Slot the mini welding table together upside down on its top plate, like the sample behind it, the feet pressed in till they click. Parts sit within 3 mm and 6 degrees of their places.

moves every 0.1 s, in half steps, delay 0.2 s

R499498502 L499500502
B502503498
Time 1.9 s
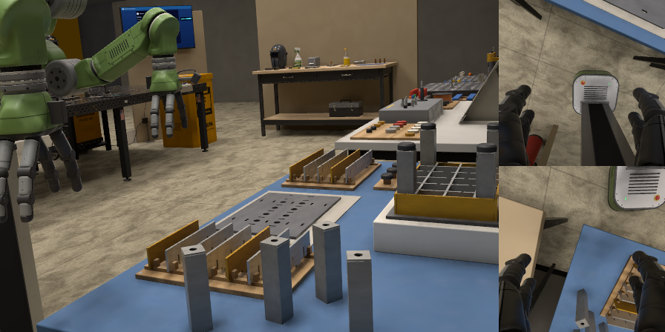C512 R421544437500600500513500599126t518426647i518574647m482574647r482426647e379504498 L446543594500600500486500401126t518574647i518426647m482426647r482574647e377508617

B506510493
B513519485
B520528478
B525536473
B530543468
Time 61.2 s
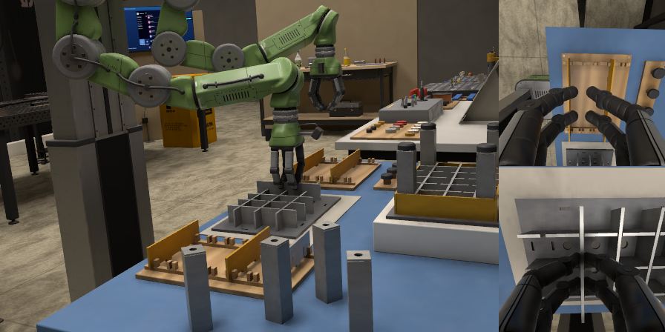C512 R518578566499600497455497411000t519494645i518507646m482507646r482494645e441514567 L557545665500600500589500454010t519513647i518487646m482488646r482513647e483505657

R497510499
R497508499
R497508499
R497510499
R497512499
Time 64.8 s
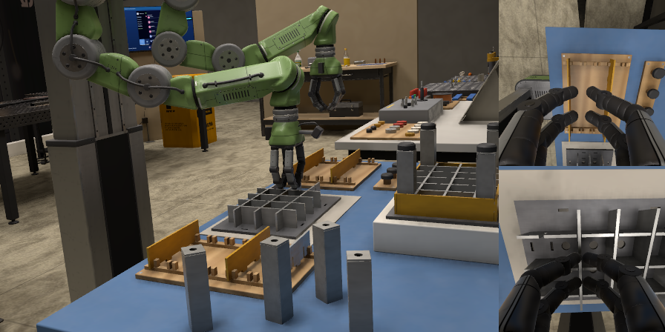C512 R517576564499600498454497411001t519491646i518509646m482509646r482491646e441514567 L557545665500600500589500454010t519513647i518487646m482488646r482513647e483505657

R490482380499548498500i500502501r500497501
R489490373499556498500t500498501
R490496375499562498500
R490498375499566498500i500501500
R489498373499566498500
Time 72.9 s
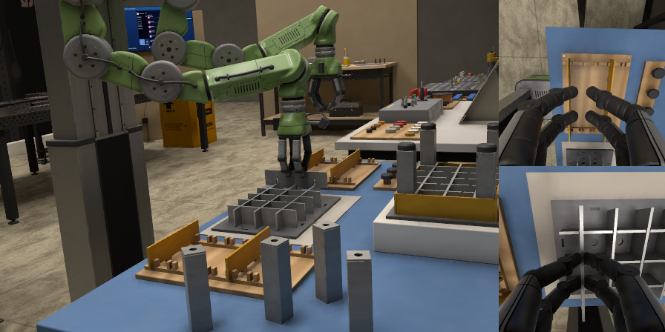C512 R523574577499600497455497411000t518494645i518507646m482507646r482494645e447512571 L557545665500600500589500454010t519513647i518487646m482488646r482513647e483505657

R497510499
R497508499
R497508499
R496510498
R497508499
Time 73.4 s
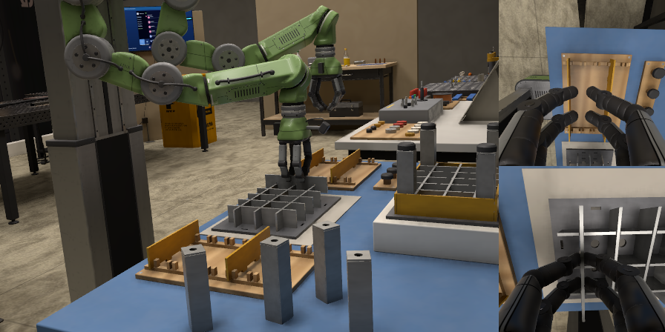C512 R523577577499600497455497411000t518494645i518507646m482507646r482494645e447513571 L557545665500600500589500454010t519513647i518487646m482488646r482513647e483505657

R497508499
R497508499
R497510499
R497508499
R497508499t500529481i499456464m499457465
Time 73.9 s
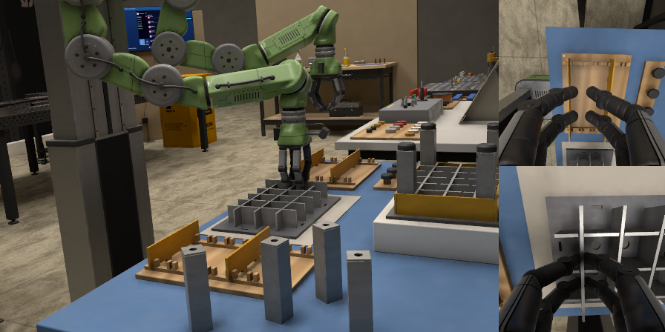C512 R523580577499600497455497411000t518494645i518507646m482507646r482494645e447515571 L557545665500600500589500454010t519513647i518487646m482488646r482513647e483505657

R497510499
R497514499
hold
hold
hold
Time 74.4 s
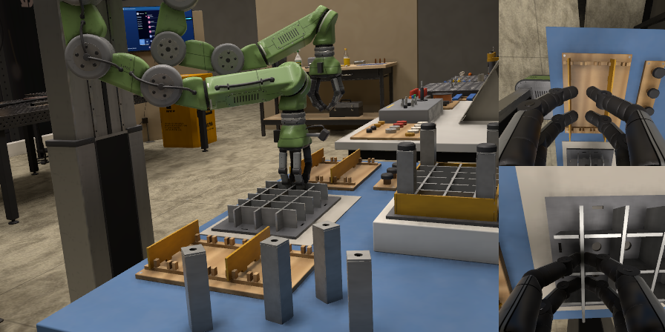C512 R523581577500600497455497411000t518494645i518507646m482507645r482494645e447515571 L556545665500600500589500454010t519513647i518487646m482488646r482513647e483505657

R496512498
R496506498503500501500
R496502498504500499500
R496498498
R497496499503500498500
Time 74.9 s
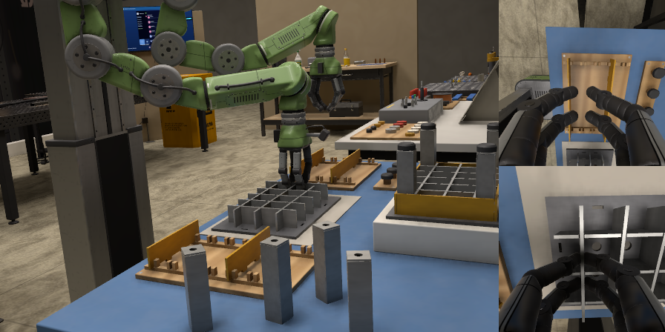C512 R523581577499600498455498411000t518494645i518507646m482507645r482494645e447515571 L556545665500600500589500454010t519513647i518487646m482488646r482513647e483505657

R497498499
R497500499498500501500
R498500501487500506500
R498500501484500508500
R498502501
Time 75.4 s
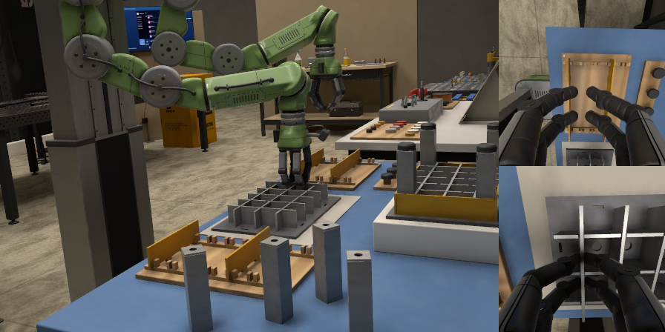C512 R523581577499600498455498411000t518494645i518507646m482507645r482494645e446515571 L556545665500600500589500454010t519513647i518487646m482488646r482513647e483505657

R497500499502500499500
R496500498508500495500
R496500498511500495500
R496504498
R497506499
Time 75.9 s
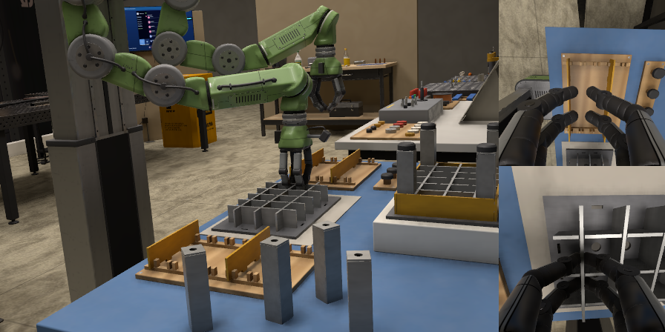C512 R523582577498600496455496411000t518494645i518507646m482507645r482494645e448515572 L557545665500600500589500454010t519513647i518487646m482488646r482513647e483505657

R497504499
R497504499i499456463m499457464r499541467
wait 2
R497502499t500520489i499468479m499469479r499529481
R497498499t500505498i500491497m500492497r500508497
Rt500499500i500501500m500501500r500499500
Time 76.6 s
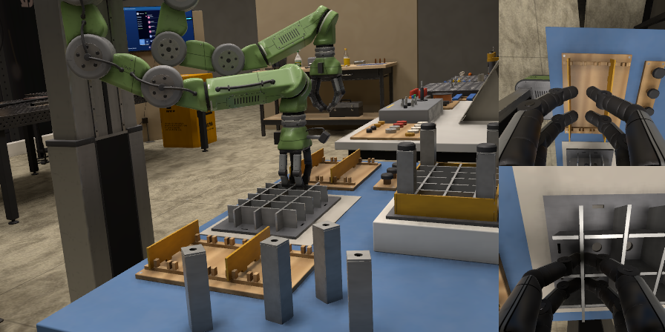C512 R523583577499600497455497411000t518494645i518507646m482507645r482494645e447515571 L556545665500600500589500454010t519513647i518487646m482488646r482513647e483505657

R497492499500500500500t500499500i500501500m500501500
R497466499t500499499i500501499m500501499r500499499
R498434497500504500500t500498499i500501499m500501499r500499499
R495402489500518500500i500502500m500502500r500498500
R491382475500534500500t500497501i500503501m500503501r500497501
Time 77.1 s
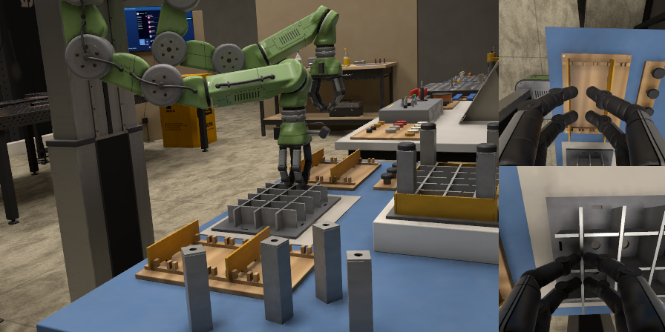C512 R523578577499600497454497411001t518492645i518509646m482509646r482492645e447514571 L557545665500600500589500454010t519513647i518487646m482488646r482513647e483505657

R486378454500544500500r500497501
R480388434500550500500t500498501i500502500m500502501r500497501
R474408409500556500500
R469430391500560500500t500499500i500501500
R466454379500564500500
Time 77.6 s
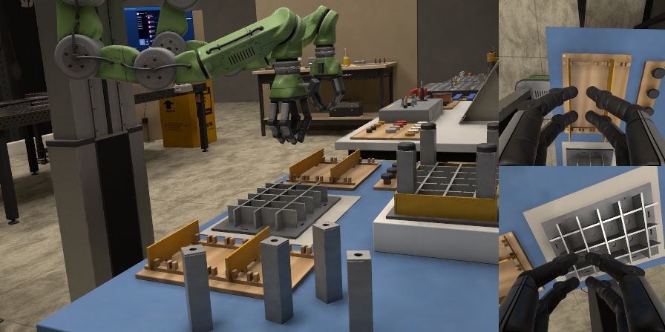C512 R520548566500600498426499433008t518488646i518512647m482512646r482488646e445505568 L556545665500600500589500454010t519513647i518487646m482488646r482513647e483505657

R464474373499566503500
R465488370499566503500
R464496368500566500500
R464498368499564498500
R462500369498562501500
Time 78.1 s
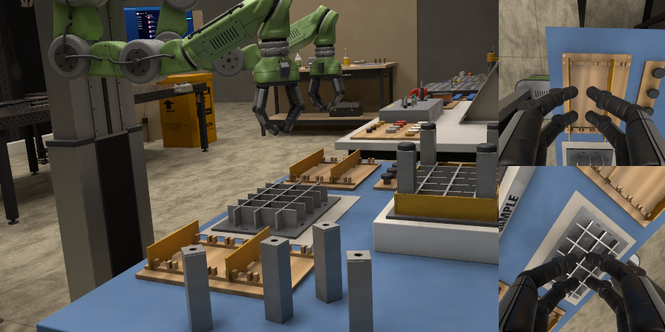C512 R511539533500600500401500487009t518488646i518513647m482512647r482488646e442500557 L556545665500600500589500454010t519513647i518487646m482488646r482513647e483505657

R462500369498558501500
R463498371500554500500
R465498377499548498500
R467498388497540499500
R474498414497530499500
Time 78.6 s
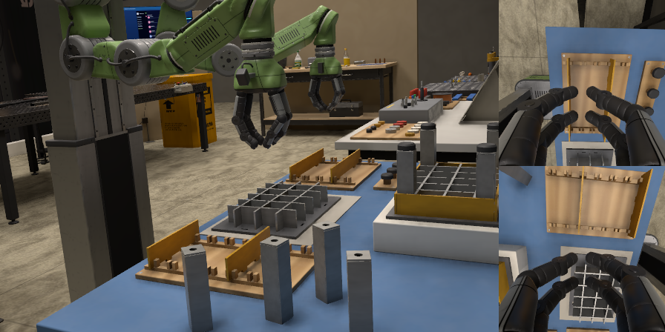C512 R502539498500600501409500540009t518488646i518513647m482512647r482488646e443500543 L556545665500600500589500454010t519513647i518487646m482488646r482513647e483505658

R481498443497518499500
R489498472497508499500
R495498492
hold
R499498503500500500500
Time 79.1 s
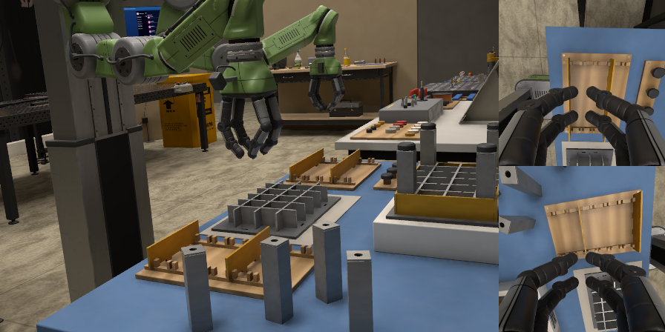C512 R497539480500600500418500557009t518488646i518513647m482512647r482488646e444499532 L556545664500600500589500454010t519513647i518487646m482488646r482513647e483505658

hold
hold
hold
hold
hold
R498498504
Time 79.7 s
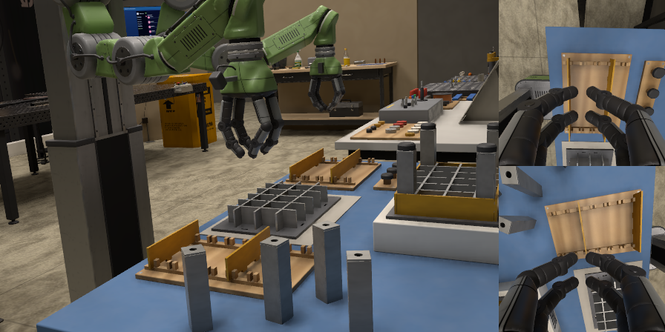C512 R497539481500600500418500557009t518488646i518513647m482512647r482488646e444499532 L556545665500600500589500454010t519513647i518487646m482488646r482513647e483505657

hold
hold
hold
B501497502
B503489507
B505478514
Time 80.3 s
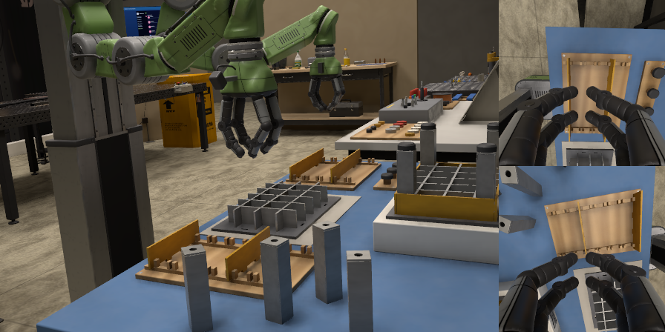C512 R497539481500600500418500557009t518488646i518513647m482512647r482488646e444499532 L556545665500600500589500454010t519513647i518487646m482488646r482513647e483505657

B508467520
B510457526
B513449531
B514444535
B515442536
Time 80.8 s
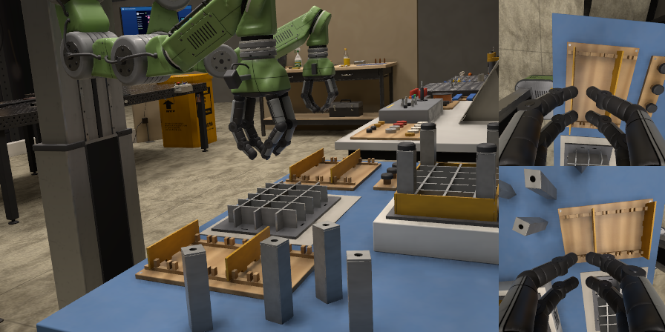C512 R503539471500600500414500551009t518488646i518513647m482512647r482488646e446499520 L549545659500600500592500460010t519513647i518487646m482488646r482513647e477505648

B515442536
B515444535
B513449532
B511456528
B509464522
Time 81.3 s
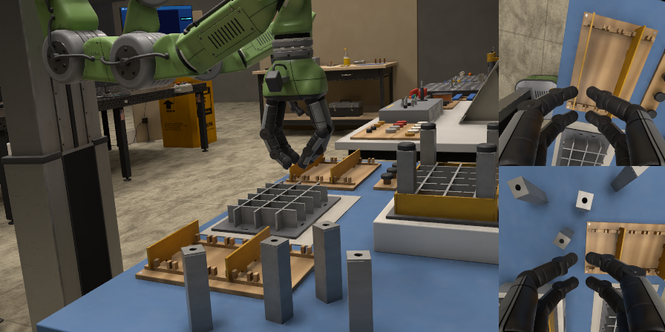C512 R516539452500600500408500540009t518488646i518513647m482512647r482488646e453499494 L536545644500600500596500473010t519513647i518487646m482488646r482513647e467505625

B506474516
B503487509
hold
hold
hold
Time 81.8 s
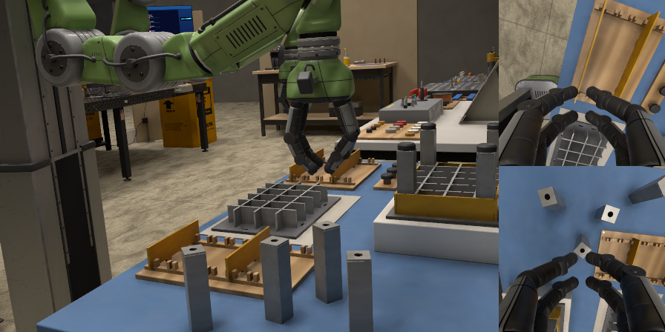C512 R523540444500600500406500534009t518488646i518513647m482512647r482488646e458499481 L531544637500600501598500479010t519513647i518487646m482488646r482513647e462505612

hold
hold
hold
hold
hold
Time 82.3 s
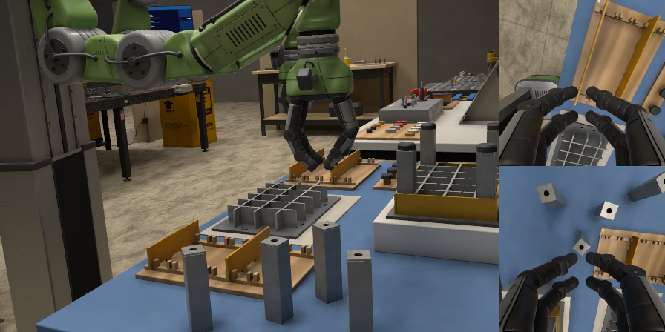C512 R523539446500600500406500534009t518488646i518513647m482512647r482488646e458499481 L531545639500600500598500479010t519513647i518487646m482488646r482513647e462505612

hold
R497520503500498500500t500497500i500503500m500503500r500497500
R496548501500496500500t500491500i500509500m500509500r500491500
R496568499500494500500t500489500i500511500m500511500r500489500
R498572501499492498500
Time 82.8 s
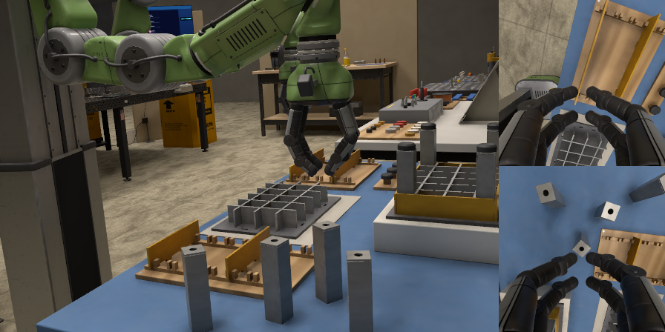C512 R523543446500600500405500533012t518486646i518514647m482514647r482486646e458500481 L531545638500600500598500479010t519513647i518487646m482488646r482513647e462505612

R498562501499494498500
R496542501
R496520501500498500500
hold
hold
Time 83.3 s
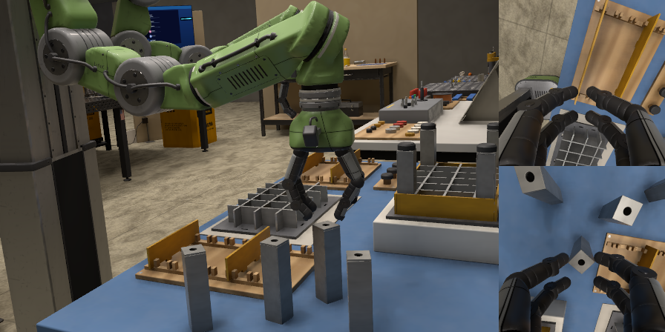C512 R523558446500600500404500528032t518476646i518524647m482523647r482476647e456509482 L531545638500600500598500479010t519513647i518487646m482488646r482513647e462505612

hold
R499516498t500502500i500497500m500497500r500503500
R499530498499502498500t500504500i500495500m500495500r500505500
R497532499i500495500m500495500
R497524499t500504501i500495500m500495500r500505500
R498512501t500504501i500495500m500495500r500505500
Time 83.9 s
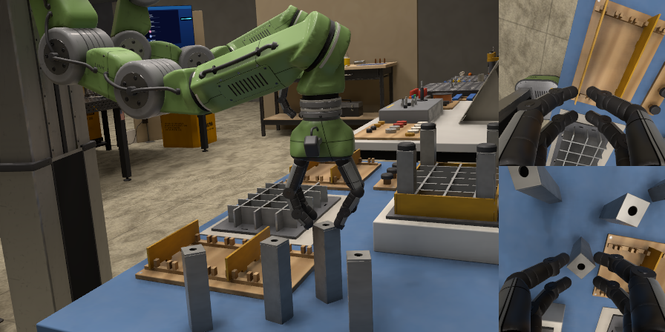C512 R523562445500600500404500528028t518478646i518522647m482522647r482478647e456511482 L531545638500600500598500479010t519513647i518487646m482488646r482513647e462505612

Rt500504500i500495500m500495500r500505500
R498498501t500506500i500495500m500495500r500505500
Rt500506500i500495500m500495500r500505500
Rt500505500i500495500m500495500r500505500
Rt500499500i500499500m500495500r500505500
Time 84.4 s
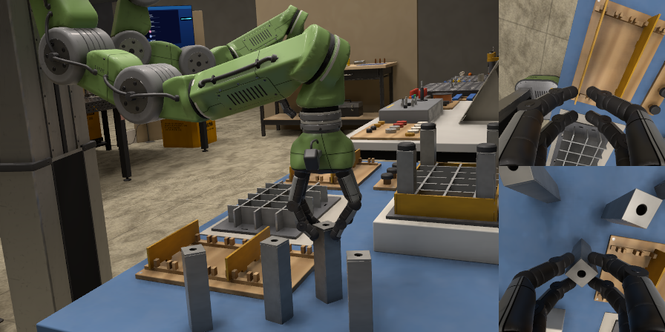C512 R523565445500600500404501528015t518484647i518515647m482515647r482485647e455513482 L531545638500600500598500479010t519513647i518487646m482488646r482513647e462505612

Rt500501499i500498499m500498499r500501499
Rt500515493i500480490m500481490r500518491
Rt500526487i500467481m500468481r500532481
Rt500526486i500465479m500467479r500534479
R498488501r500532480
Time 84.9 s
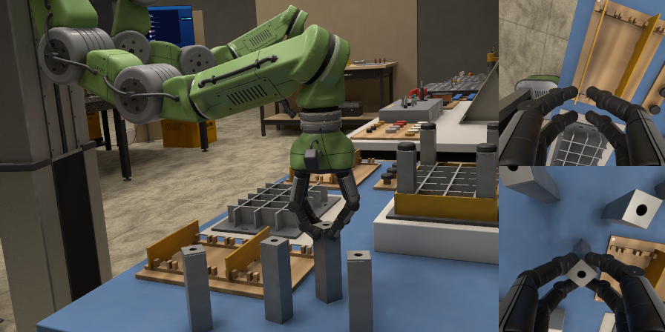C512 R523566445500600500404500529006t519489646i518511646m482510646r482490646e455513482 L531545638500600500598500479010t519513647i518487646m482488646r482513647e462505612

R498476501
R497456503
R495438512
R495430542500496500500t498525485i500463475m500465476r500535476
R491434576500494500500t498528482i500460471m500461472r500539472
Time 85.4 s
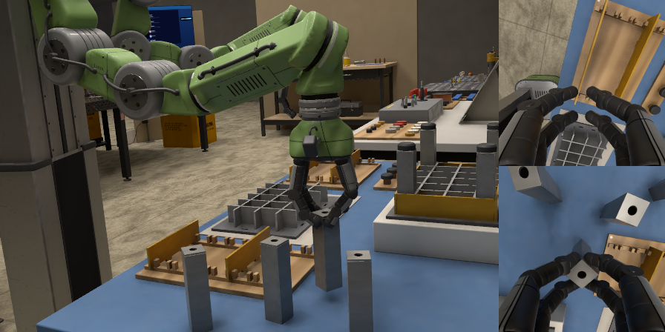C512 R523559446501600500404501529003t520491645i518510646m482509645r482491645e455511482 L531545638500600500598500479010t519513647i518487646m482488646r482513647e462505612

R486452606501492502500t498531479i500456466m500458467r500542467
R485470623501488502500t498530480
R484484631501486502500
R484494633503486501500
R484498633503484501500
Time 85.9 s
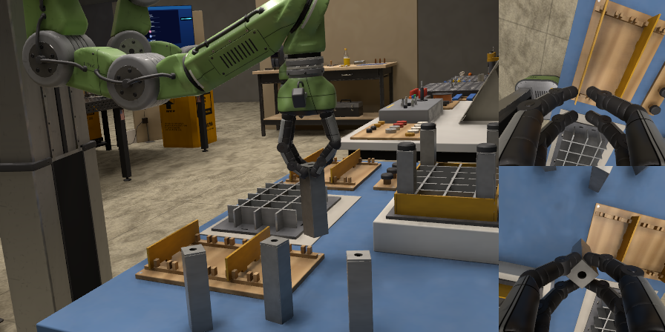C512 R520546471501600499402501521003t520492645i518510646m482508645r482491645e451508492 L531545638500600500598500479010t519513647i518487646m482488646r482513647e462505612

R484498631503484501500
R484498631503482501500
R484500631503482501500
R484500631500482500500
R482498632500482500500
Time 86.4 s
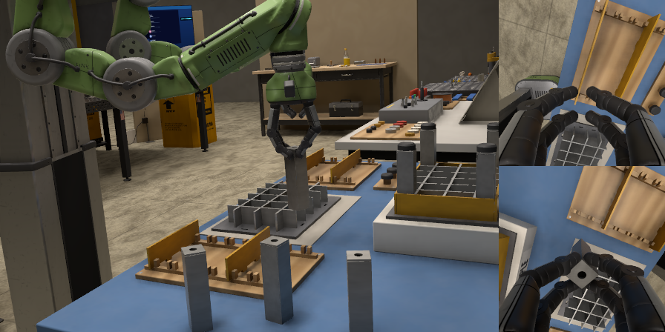C512 R517546506501600499400501506003t520492645i518510646m482508645r482491645e444509504 L531545638500600500598500479010t519513647i518487646m482488646r482513647e462505612

R482498632503482501500
R484498631503482501500
R484498631502482499500
R484498631502484499500
R483498630502484499500
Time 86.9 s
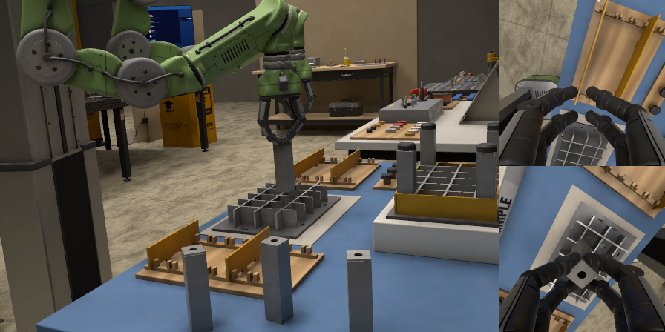C512 R513546542500600499401500489003t520492645i518510646m482508645r482491645e445510516 L531545638500600500598500479010t519513647i518487646m482488646r482513647e462505612

R483498630504484499500
R481500630504486499500
R483504628502488499500
R486510612502490499500
R489520588502492499500
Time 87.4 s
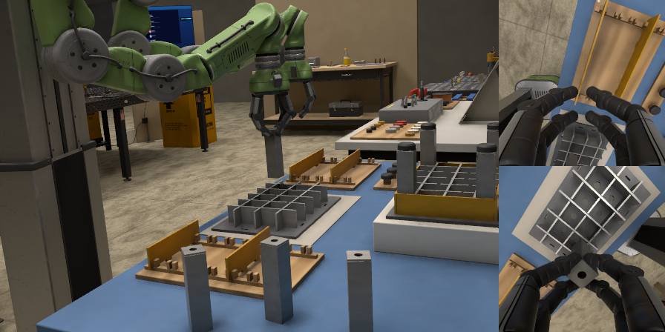C512 R509547578500600499403500475003t520492645i518510646m482508645r482491645e450509532 L531545638500600500598500479010t519513647i518487646m482488646r482513647e462505612

R494536546504494499500
R499550509504496499500t498529481i501456467m501458468r501542467
R500552487i501456467m501459468r501542467
R501544485i501456466m501459467r501542466
R501526489i501457467m501459468r501542467
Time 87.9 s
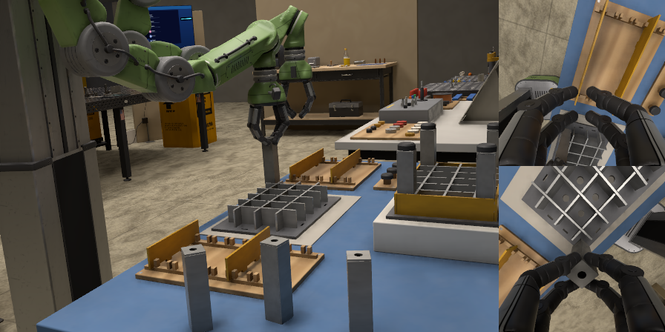C512 R508557593500600499405500470003t520492645i518510646m482508645r482491645e453510542 L531545639500600500598500479010t519513647i518487646m482488646r482513647e462505612

Ri501457467m501459468r501542467
Ri501456466m501459467r501542466
Ri501456466m501459467r501542466
Ri501456466m501459467r501542466
Ri502456466m502459467r501542466
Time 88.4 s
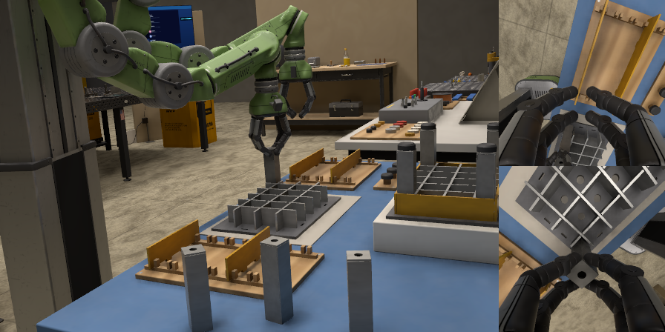C512 R509562592500600500405500470003t520492645i518510646m482508645r482491645e452513540 L531545639500600500598500479010t519513647i518487646m482488646r482513647e462505612

Rt497529481i502456466m502459467r502542466e494464496
R498496494i502456466m502459467r502542466
Ri502456466m502459467r502542466
Ri502456466m502458467r502542466e494466496
Ri502456466m502458467r502542466
Ri502456466m502458467r502542466
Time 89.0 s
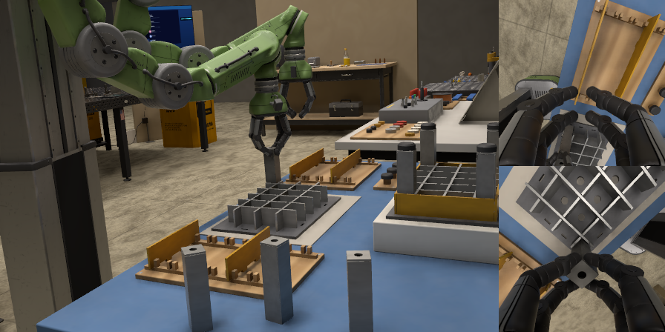C512 R509562591500600500405500470003t519491645i518510646m482508645r482491645e452514540 L531545638500600500598500479010t519513647i518487646m482488646r482513647e462505612

R497500497500498500500i502456466m502458467r502542466
R499502492501496502500i502456466m502458467r502542466
R501502489501496504500i502456466m502458467r502543466
R501500489i502456466m502458467r502543466
R499500490i502456466m502458467r502543466
R499500492i502456466m502458467r502543466
R498500494i502456466m502458467r502543466
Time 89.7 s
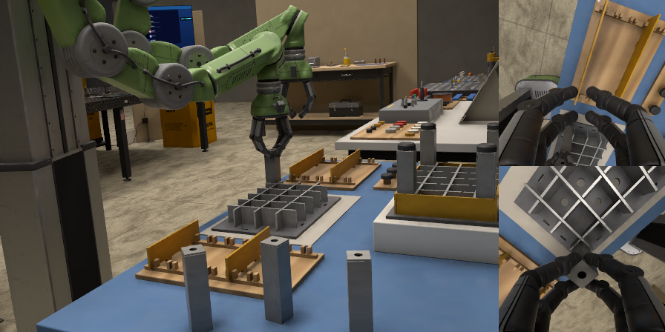C512 R509563589498600501405499467003t519491645i518510646m482508645r482491645e453514539 L531545638500600500598500479010t519513647i518487646m482488646r482513647e462505612

R497504499i502456466m502458467r502542466
R497506499i502456466m502458467r502542466
Ri502456466m502458467r502543466
Ri502457467m502458468r502543466
Ri502457466m502458467r502542466
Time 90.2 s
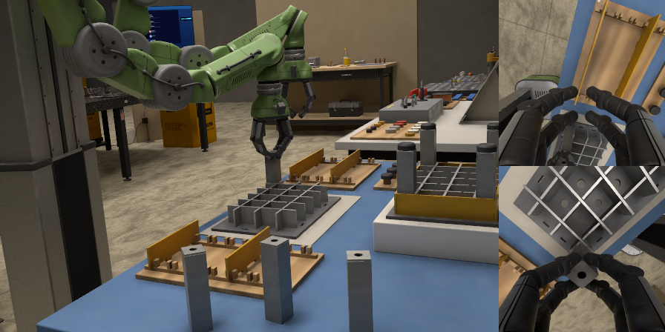C512 R509564589499600501405499467003t519491645i518510646m482508645r482491645e453514538 L531545638500600500598500479010t519513647i518487646m482488646r482513647e462505612

Ri502456466m502458467r502542466
Rt499516492i501475486m501476486r501525486
R497500499t500501500i500499500m500499500r500501500
R497498499t500499500i500501500m500501500r500499500
R496496499t500498500i500501500m500501500r500499500
R495484497t499498499i500501499m500501499r500499499
R497462497t499498499i500502499m500502499r500498499
R498448482t499491500i500508500m500510500r500491500
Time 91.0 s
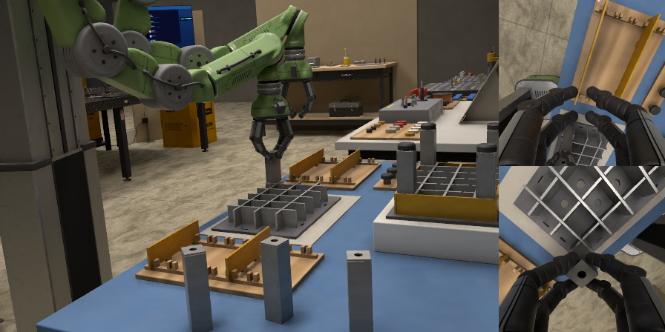C512 R509563589498600500405498468008t520488646i518513646m482511646r482488646e453514539 L531545638500600500598500479010t519513647i518487646m482488646r482513647e462505612

R496452455500502500500t499487501i500512501m500514501r500487501
R494466422498504501500t500490501i500509501m500511501r500489501
R493478393498504501500r500494501
R493488376
R494494372498504501500
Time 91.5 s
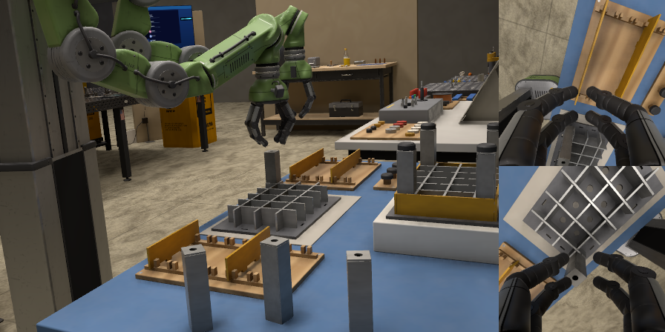C512 R509552577499600501405499469031t519476646i518523646m482523647r482477646e451512534 L531545639500600500598500479010t519513647i518487646m482488646r482513647e462505612

R494498372498504501500
R492500372498504501500
R492500372496506501500
R492500372496506501500
R492502372498506501500
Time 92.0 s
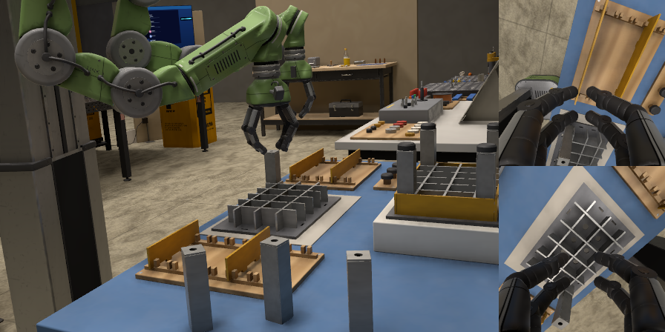C512 R507551543500600501404500473032t519476646i518524647m482524647r482476647e441514516 L531545638500600500598500479010t519513647i518487646m482488646r482513647e462505612

R493502370498506501500
R493502370
R492502372498504501500
R492500372498506501500
R492502370498506501500
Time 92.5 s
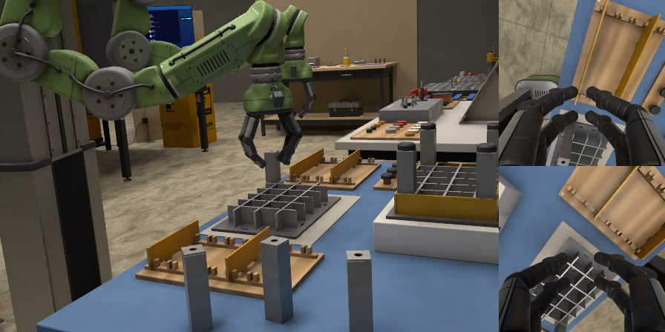C512 R506551508500600501403500477032t519476646i518524647m482524647r482476647e433513506 L531545638500600500598500479010t519513647i518487646m482488646r482513647e462505612

R494500372497506499500
R492500372497506499500
R492500370496504501500
R492502372498504501500
R494504372497506499500
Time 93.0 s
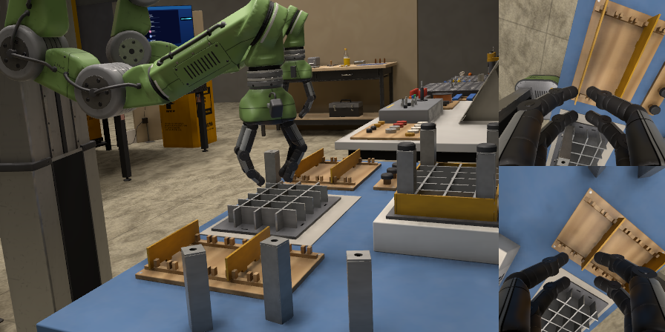C512 R505551474500600501401500483032t519476646i518524647m482524647r482476647e434511499 L531545638500600500598500479010t519513647i518487646m482488646r482513647e462505612

R494506372
R492510378497504499500
R493518393
R493524420497502499500
R495530453
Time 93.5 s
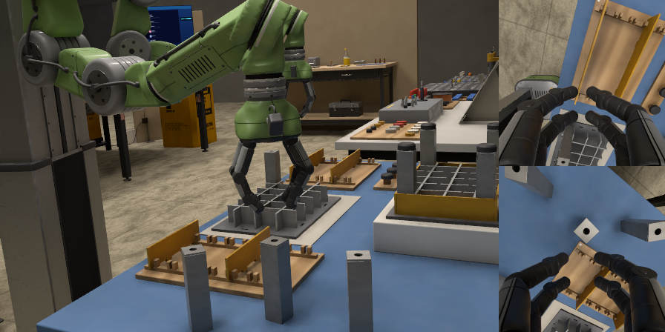C512 R503553441500600501401500487032t519476646i518524647m482524647r482476647e442509486 L531545638500600500598500479010t519513647i518487646m482488646r482513647e462505612

R496528480
Re498478501
R498502501
Re500474500
hold
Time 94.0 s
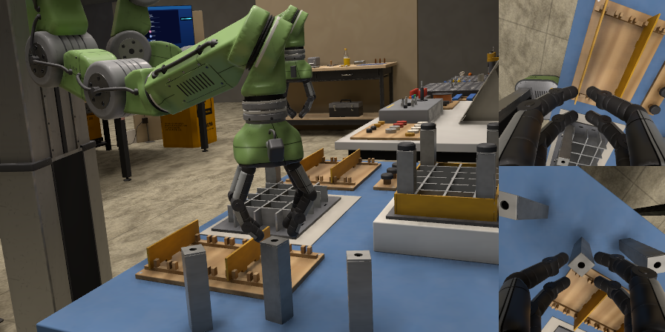C512 R503559432501600500401501487032t519476646i518524647m482524647r482476647e444510480 L531545638500600500598500479010t519513647i518487646m482488646r482513647e462505612

hold
hold
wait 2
R497498505
hold
hold
